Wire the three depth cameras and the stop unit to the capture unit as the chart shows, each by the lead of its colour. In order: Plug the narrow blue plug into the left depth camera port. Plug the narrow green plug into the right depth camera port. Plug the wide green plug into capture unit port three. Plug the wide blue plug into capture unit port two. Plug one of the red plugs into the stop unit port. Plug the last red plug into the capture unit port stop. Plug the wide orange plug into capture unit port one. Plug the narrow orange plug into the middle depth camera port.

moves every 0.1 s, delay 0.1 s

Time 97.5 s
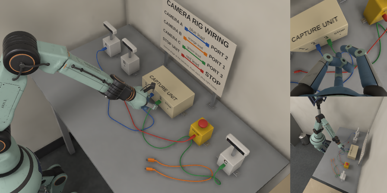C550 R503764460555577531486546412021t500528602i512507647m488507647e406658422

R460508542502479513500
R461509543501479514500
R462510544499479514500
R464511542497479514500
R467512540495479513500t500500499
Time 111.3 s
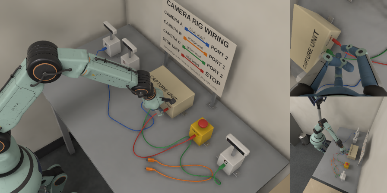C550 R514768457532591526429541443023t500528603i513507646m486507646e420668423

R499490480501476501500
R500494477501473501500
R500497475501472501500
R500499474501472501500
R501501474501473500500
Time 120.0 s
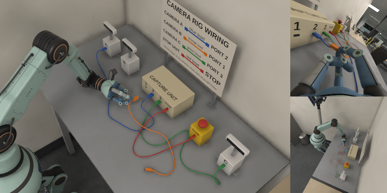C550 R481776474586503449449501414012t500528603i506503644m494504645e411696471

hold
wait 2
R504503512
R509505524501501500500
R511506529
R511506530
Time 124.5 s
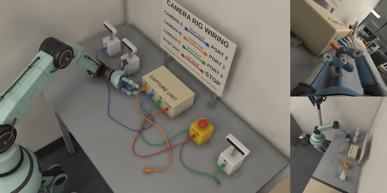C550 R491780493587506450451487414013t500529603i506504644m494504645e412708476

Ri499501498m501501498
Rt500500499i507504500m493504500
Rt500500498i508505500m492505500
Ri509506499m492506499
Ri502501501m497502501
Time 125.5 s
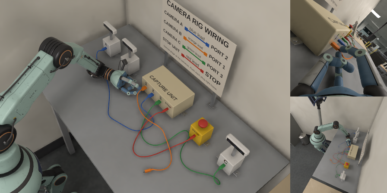C550 R491780493587506450451487414017t500529602i510507646m492504646e412708476

Rm497502501
Rt500500499m495504501
Rt500500498m498502501
R496500503m499501500
R491500506m501500500
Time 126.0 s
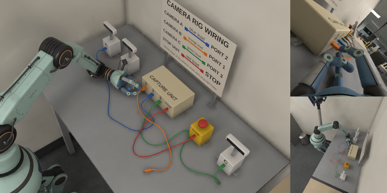C550 R490780493587506450451487414019t500529601i510506647m489506647e412708476

R487497510
R486495510500499501500t500500501
R490492504498495505500t500500502
R494489496495490509500
R498489487493486514500
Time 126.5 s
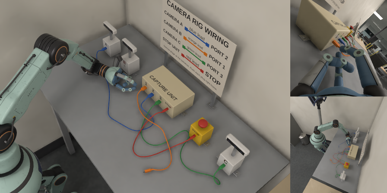C550 R485777497589509455457483411018t500529602i510506647m490506647e408705477

R500491482493483518500
R503492477493481520500t500500499
R505492473493481521500t500499498
R506493467494482521500
R508494462495482522500t500500499
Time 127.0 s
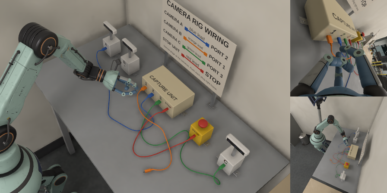C550 R486773486592536483498463407018t500528601i510506647m490506647e406679460

R511495457495481522500
R513495453495481521500t500500501
R514496450494481521500t500500501
R515497448493480520500
R515499447493480519500
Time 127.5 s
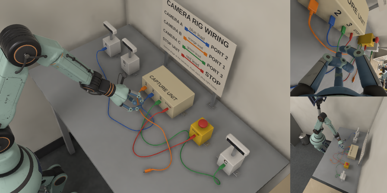C550 R492772461572569508546462419018t500528602i510506647m490506647e403659432

R515500446492480519500
R516501447491479519500t500500499
R515503450492479518500t500500498
R514503451491479518500
R513503455491479518500
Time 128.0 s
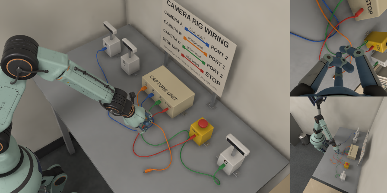C550 R499772433539590519583474451018t500528601i510506647m490506647e408658417

R513504459491479518500t500500501
R513504461491479517500
R512504463490480518500t500500502
R511504466490481518500
R511506469490481518500
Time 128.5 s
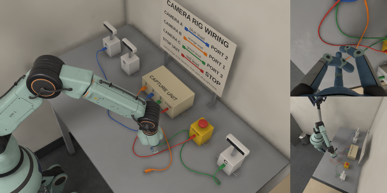C550 R505774411501599511600500490018t500528602i510506647m490506647e426670409

R510507471490481519500
R508507476491483518500t500500499
R505508481491486516500t500500498
R502508488493490513500
R501508493495494509500
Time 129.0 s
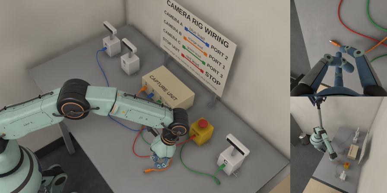C550 R508777396469594490593533518018t500528601i510506647m490506647e443692406

R500505497497497505500t500500501
hold
Rt500500502
hold
hold
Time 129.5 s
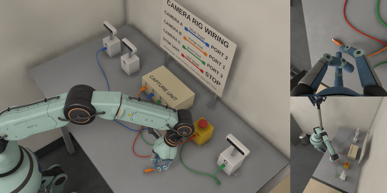C550 R508779395463592485590539521018t500528602i510506647m490506647e447700406

R495506500500496500500
R490511500500494500500t500500499
R491513500500495500500t500500498
R496512500
R499511500
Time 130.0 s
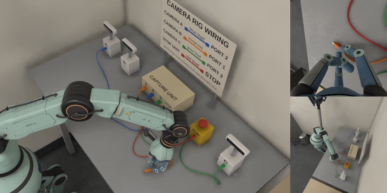C550 R505783395464592483588539527018t500528601i510506647m490506647e446697407

R500509500
R500505500t500500501
Rt500500502
hold
hold
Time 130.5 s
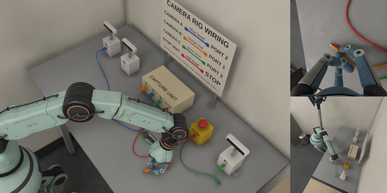C550 R505787394464592483588539527018t500528602i510506647m490506647e446698407

hold
Rt500500499
Rt500500498
hold
Ri491495495m508495496
Rm509494495
Rt500500501i491495495m510494494
Rt500500502i488495492m514493490
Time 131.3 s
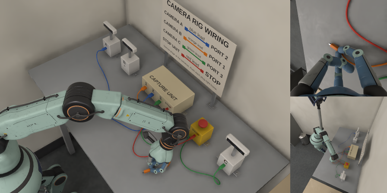C550 R505786395464592483588539527012t500528600i507502645m493503645e446698407

Ri484494489m518493488
Ri481495487m519494487
Ri479498487m520497487
Rt500500499i477502487m522500487
Rt500500498m523502486
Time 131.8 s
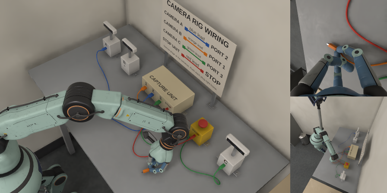C550 R505786394464592483588539527011t500528603i507499643m494499643e446698407

hold
hold
hold
hold
R497492504502502497500
R493484509504505493500
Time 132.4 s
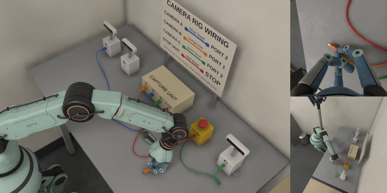C550 R505786394464592483588539527012t500528600i507502644m494503644e446698407

R489481515506511488500
R486482521508516484500
R484484525509518482500
R482486528510520482500
R481488530510521482500
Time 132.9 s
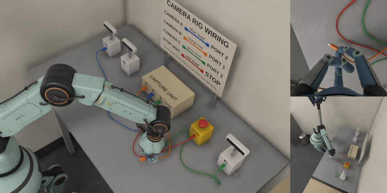C550 R499778404486599500599514509012t500528601i507502645m494503644e431676409

R480489533510522482500
R480491535509522483500
R479492537509522484500
R478493540510521484500t500500502i492497496m507497496
R478494541510521484500i487496492m511495493
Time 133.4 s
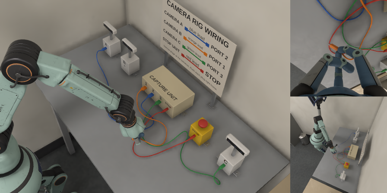C550 R490772423523596515593483467012t500528600i507502645m494503644e408658414

R481495534508517487500i483494489m516493490
R485497527506512490500i480495487m518494488
R488498525506510492500t500500499i479498487m520496487
R489497525505510492500t500500498i477501487m521499487
R489498520504509493500
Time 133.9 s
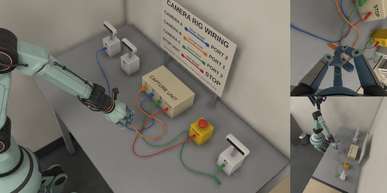C550 R481770441549586517573471438011t500528602i506499644m494499644e394652418

R491499518503506495500
R493498518504504495500
R493498516504504495500
R492498516503505496500
R492499516503505496500
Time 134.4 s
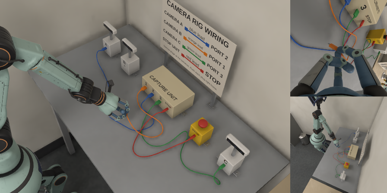C550 R476769451560579515561468427011t500528600i506501644m494501644e390651420

R493500516503505495500
R490500523504507493500
R482500540506512488500
R476501553508516484500
R474503558508518481500
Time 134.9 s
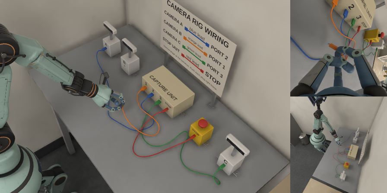C550 R470769464572569511545467417011t500528601i506501644m494501644e391652426

R476504555507519479500i493499496m507499496
R479505550507519478500t500500501i489499493m512498494
R482507545507518478500i485499490m517497490
R485508540508519478500t500500502i482499489m520497488
R489508535509519479500i478499487m521498487
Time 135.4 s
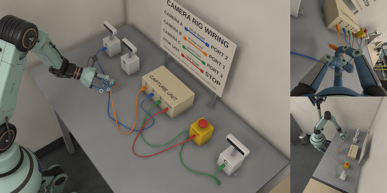C550 R459770491592537488500470405011t500528601i506501644m494501644e392670459

R493508530510519480500i477501487m521499487
R495509525510520481500
R497509521510518483500
R500508516510515487500
R502508512508511491500
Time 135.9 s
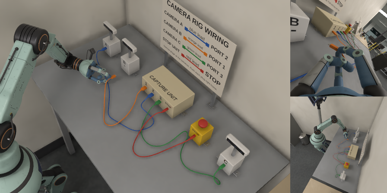C550 R454773506590509457458494409012t500528603i506503644m494503644e391697482

R503508509505506494500
R502504505502502497500
hold
hold
hold
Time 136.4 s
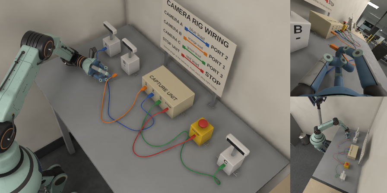C550 R455776510585504448448506415012t500528603i506503644m494503644e392708486

hold
hold
hold
hold
hold
R504503511500501500500
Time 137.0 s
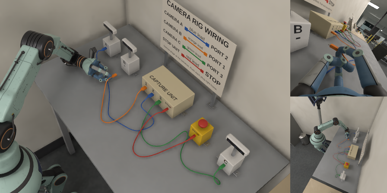C550 R455776510585504448448506415012t500528603i506503645m494503644e392708486

R509505522
R511506529499501500500
R511506529
R510505525
R508504519500500499500
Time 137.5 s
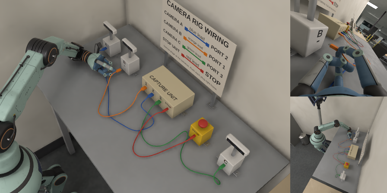C550 R460779522584504446446505416012t500528603i506503645m494504644e392720490

R504502511
hold
hold
hold
hold
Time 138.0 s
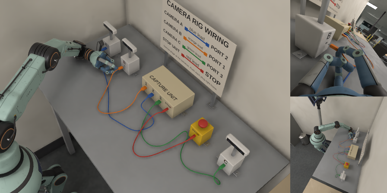C550 R461779526584503446446506416012t500528603i506503645m494504644e392727491

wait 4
R500500501
R501501502
R502501503
R503500502
R503500502
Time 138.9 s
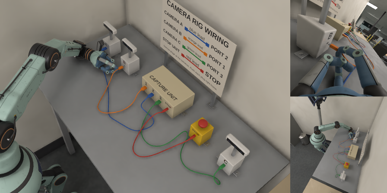C550 R461779527584503446446506416012t500528603i506503645m494504644e392728491

R502500502499499500500
R502500502497497502500
R503501502495496504500
R503502502492493506500
R503503503490491508500
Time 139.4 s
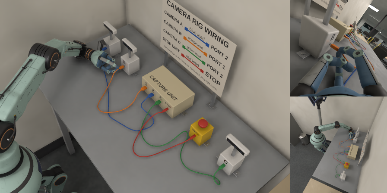C550 R463779528586504449449501414014t500528603i506505645m494506645e392727491

R504501505493493506500i492491493m507493495
R506501506i493488493
R508500507t500500498m508491494
R509500508i494489494m508493495
Rm508495495
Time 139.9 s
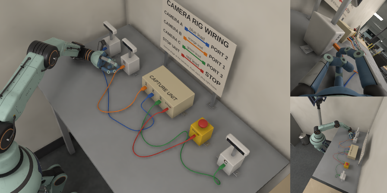C550 R464780530590506456457489411015t500528602i505507645m492506645e392724490

Ri492490494m507493496
hold
hold
hold
R506501501
R505501499
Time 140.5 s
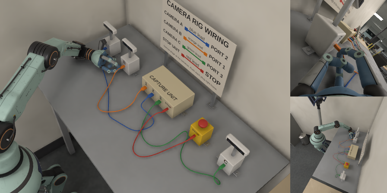C550 R464780531590506456457489411018t500528601i505510645m491509646e392725491

R503501498
R500500497
R498500496
R497500495
hold
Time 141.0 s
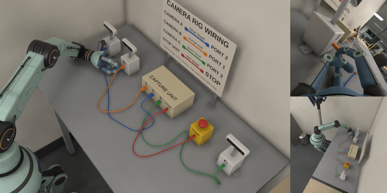C550 R464780529590506456457489410014t500528601i505505644m492504645e392722490

hold
Rt500500501m506500497
Ri492496494m506499497
Rt500500502
Ri492495494m506499497
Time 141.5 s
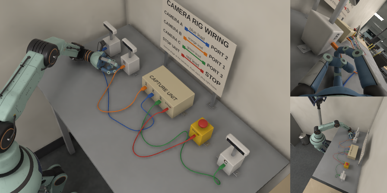C550 R463780528590506457457489410012t500528601i505501644m492500644e392721490

Ri507504501m492504501
Rt500500499i511507502m490506501
Rt500500498i510507501m491507501
Ri507505502m495505502
Ri500501501m496505503
